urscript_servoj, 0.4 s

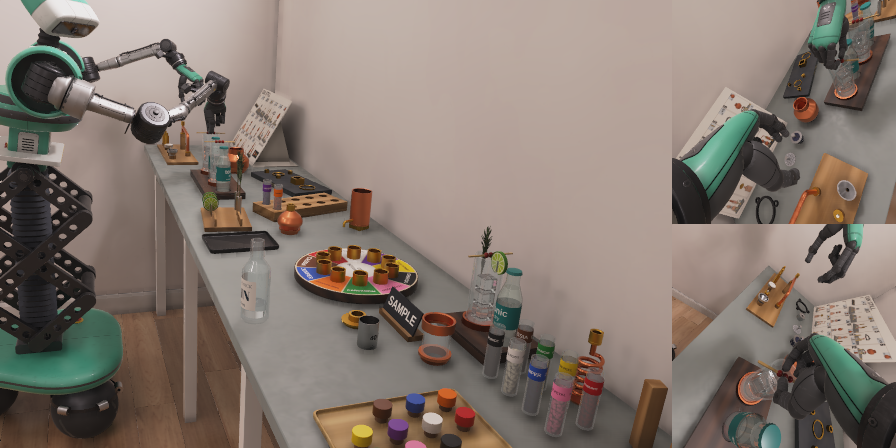R joints 73 5 -50 69 73 -82 -37, 550 91 163, 3 0 -100, 6 100 0, 3, tips 17 33 107, 18 57 108, 7 44 68, -10 41 60, -22 41 55. L joints 66 75 -40 97 96 -75 -17, 520 359 243, 0 -1 -100, -82 57 -1, 52, tips 15 -13 124, 24 -80 125, 6 -80 125, -10 -40 66, -21 -39 59. Torso joints 237. Base. Camera 177 -2134 568, 35 89 -30, 94 -34 7
servoj([1.2810, 0.0911, -0.8681, 1.1999, 1.2717, -1.4233, -0.6531]) # right
rq_move(247) # right
set_thumb([0.017, 0.033, 0.107]) # right
set_index([0.018, 0.057, 0.108]) # right
set_middle([0.007, 0.044, 0.068]) # right
set_ring([-0.010, 0.041, 0.060]) # right
set_little([-0.022, 0.041, 0.055]) # right
servoj([1.1534, 1.3108, -0.6913, 1.6937, 1.6735, -1.3027, -0.2939]) # left
rq_move(118) # left
set_thumb([0.015, -0.013, 0.124]) # left
set_index([0.024, -0.080, 0.125]) # left
set_middle([0.006, -0.080, 0.125]) # left
set_ring([-0.010, -0.040, 0.066]) # left
set_little([-0.021, -0.039, 0.059]) # left
set_torso([0.237])
set_base([0.000, 0.000, 0.0000])

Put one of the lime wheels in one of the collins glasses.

servoj([1.2974, 0.0869, -0.8613, 1.1978, 1.2766, -1.4371, -0.6458]) # right
rq_move(236) # right
set_thumb([0.017, 0.031, 0.107]) # right
set_index([0.017, 0.062, 0.108]) # right
set_middle([0.007, 0.044, 0.073]) # right
set_ring([-0.010, 0.041, 0.062]) # right
set_little([-0.022, 0.041, 0.057]) # right
rq_move(117) # left
set_little([-0.021, -0.040, 0.059]) # left
